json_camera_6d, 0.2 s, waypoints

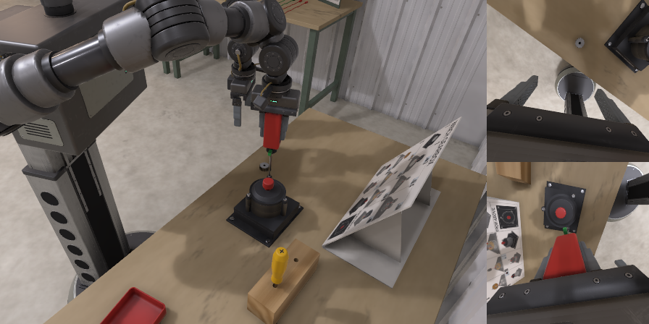R 76 -75 903, -1 76 64, -96 -18 20, 42. L -1 -155 1082, -1 76 65, -26 62 -74, 110. Base. Camera 1616, 2 -76 -65
{"right": {"position": [0.076, -0.075, 0.903], "rotation": [-0.263, 0.620, -0.739, -0.965, -0.176, 0.196], "gripper": 0.042}, "left": {"position": [-0.001, -0.155, 1.082], "rotation": [0.965, 0.181, -0.191, -0.262, 0.623, -0.737], "gripper": 0.110}, "base": [0.000, 0.000, 0.000]}

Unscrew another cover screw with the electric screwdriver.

{"right": {"position": [0.077, -0.069, 0.907], "rotation": [-0.262, 0.621, -0.739, -0.965, -0.184, 0.187], "gripper": 0.032}, "left": {"position": [0.001, -0.153, 1.082], "rotation": [0.965, 0.183, -0.189, -0.262, 0.623, -0.737], "gripper": 0.110}, "base": [0.000, 0.000, 0.000]}
